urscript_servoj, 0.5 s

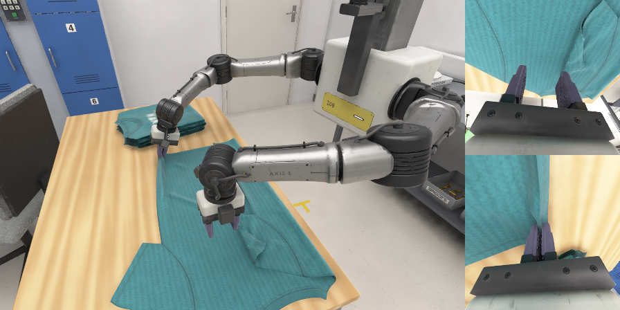R joints 84 42 -96 76 74 -67 -42, 671 -318 40, 31 -5 -95, 94 -15 31, 4. L joints 99 21 -109 63 105 -80 -60, 666 161 121, 0 0 -100, -99 16 0, 49. Torso joints 221. Base. Camera 852 534 622, -41 -70 -58, -87 50 0
servoj([1.4653, 0.7382, -1.6696, 1.3315, 1.2937, -1.1655, -0.7364]) # right
rq_move(244) # right
servoj([1.7250, 0.3675, -1.9053, 1.0993, 1.8341, -1.3912, -1.0475]) # left
rq_move(121) # left
set_torso([0.221])
set_base([0.000, 0.000, 0.0000])

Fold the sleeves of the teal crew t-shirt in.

servoj([1.4572, 0.8726, -1.7091, 1.6503, 0.8548, -1.0309, -0.3723]) # right
rq_move(255) # right
servoj([1.7219, 0.3672, -1.9065, 1.0996, 1.8323, -1.3880, -1.0469]) # left
set_torso([0.223])
set_base([0.000, 0.000, -0.0001])
